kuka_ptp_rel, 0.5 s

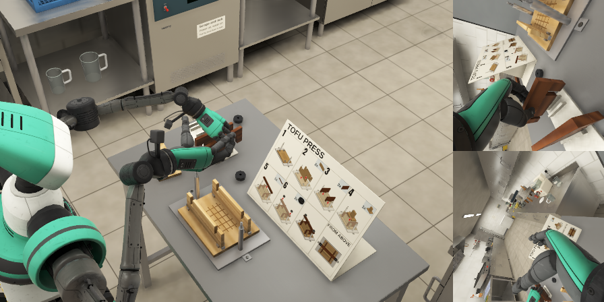R joints 19 101 46 124 -96 64 -37, 444 -255 546, 74 67 -4, 64 -72 -26, 96, tips 15 -12 123, 21 106 124, 4 106 125, -13 107 122, -28 104 102. L joints 85 27 -68 60 94 -52 -80, 723 94 92, 58 -1 -82, 0 100 -1, 6, tips 16 -39 122, 23 -60 125, 5 -59 124, -10 -41 63, -21 -40 57. Torso joints 217. Base. Camera -52 -1056 1409, 40 59 -70, 83 -56 1

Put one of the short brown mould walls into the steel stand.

R: PTP_REL {A1 -0.01, A2 0.18, A3 0.05, A4 -0.12, A5 0.10, A6 -0.05, A7 0.01}
L: PTP_REL {A1 5.18, A2 -0.74, A3 -2.99, A4 13.06, A5 -7.75, A6 -0.95, A7 19.31}
L: GRIP(0.0)
L: SET_thumb({thumb_x 0.0, thumb_y -1.1, thumb_z -1.0})
L: SET_index({index_x -0.5, index_y 2.7, index_z -1.5})
L: SET_middle({middle_x 0.3, middle_y 2.6, middle_z -0.6})
L: SET_ring({ring_x 0.1, ring_y 0.1, ring_z -2.5})
L: SET_little({little_x -0.4, little_y -0.1, little_z -2.5})
